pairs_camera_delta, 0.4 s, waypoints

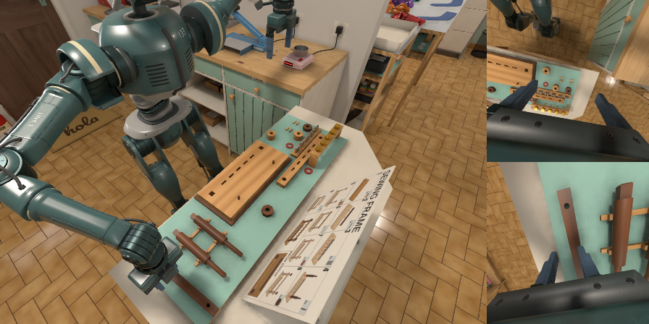R -195 296 617, 1 67 74, 58 -61 55, 38. L 130 -411 878, 2 68 74, 62 -58 52, 110. Base. Camera 712, -2 -68 -74

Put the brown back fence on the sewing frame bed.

R: position x=+24 y=-5 z=-4 | L: position x=+0 y=+0 z=+0 | base forward=+0 left=+0 turn_left=+0.0
